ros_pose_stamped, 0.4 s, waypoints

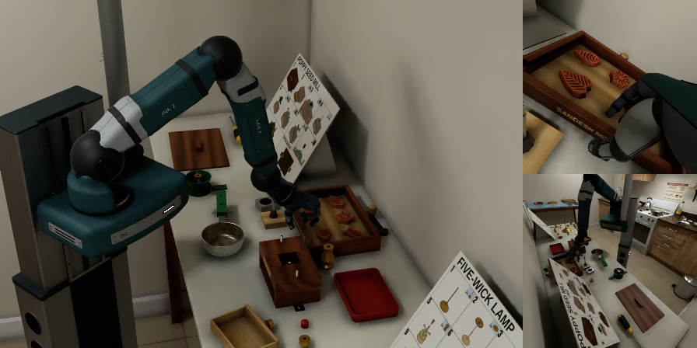R 226 515 33, -17 13 -98, 60 80 0, 25, tips 15 19 124, 15 75 126, 7 43 74. Base. Camera 1286 -911 1245, -55 66 -51, 77 64 -1
pose: {position: {x: 0.2257, y: 0.5150, z: 0.0326}, orientation: {x: -0.313, y: -0.943, z: -0.036, w: 0.104}}
gripper: {position: 0.0249}
thumb: {thumb_x: 0.0152, thumb_y: 0.0190, thumb_z: 0.1244}
index: {index_x: 0.0149, index_y: 0.0746, index_z: 0.1255}
middle: {middle_x: 0.0066, middle_y: 0.0433, middle_z: 0.0743}
base: {forward: 0.0000, left: 0.0000, turn_left: 0.000}

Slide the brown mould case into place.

pose: {position: {x: 0.2257, y: 0.5149, z: 0.0326}, orientation: {x: -0.312, y: -0.943, z: -0.036, w: 0.105}}
gripper: {position: 0.0126}
thumb: {thumb_x: 0.0153, thumb_y: 0.0268, thumb_z: 0.1244}
index: {index_x: 0.0150, index_y: 0.0639, index_z: 0.1256}
middle: {middle_x: 0.0066, middle_y: 0.0434, middle_z: 0.0737}
base: {forward: 0.0002, left: 0.0000, turn_left: 0.000}
